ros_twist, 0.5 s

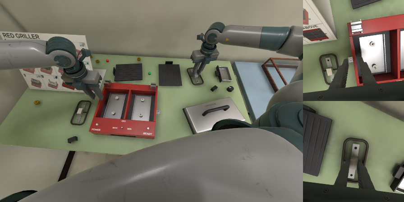R 511 -451 23, -1 0 -100, -15 -99 0, 21. L 488 137 91, 0 0 -100, -39 -92 0, 31. Base. Camera 118 -24 589, 46 -15 -87, -32 -95 0

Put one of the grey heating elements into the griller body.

right_twist: {linear: {x: -0.027, y: 0.089, z: 0.157}, angular: {x: 0.00, y: -0.01, z: -0.06}}
right_gripper: {position: 0.012}
left_twist: {linear: {x: -0.007, y: 0.192, z: -0.011}, angular: {x: 0.00, y: 0.00, z: 0.00}}
left_gripper: {position: 0.035}
cmd_vel: {linear: {x: 0.000, y: 0.000}, angular: {z: 0.002}}
